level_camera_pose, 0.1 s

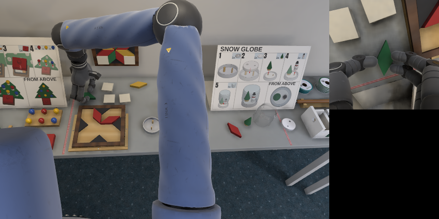R -299 846 689, -2 100 -5, -31 -5 -95, 26, tips 0 -25 158, 15 23 160, -15 24 160. Base. Camera 859, 6 80 59, 100 -7 0
R425712422498600495469495405026t500500500i500500500m500500500 B500500500

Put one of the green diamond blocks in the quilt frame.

R425711422498600495469495405011t500506498i500496499m500496499
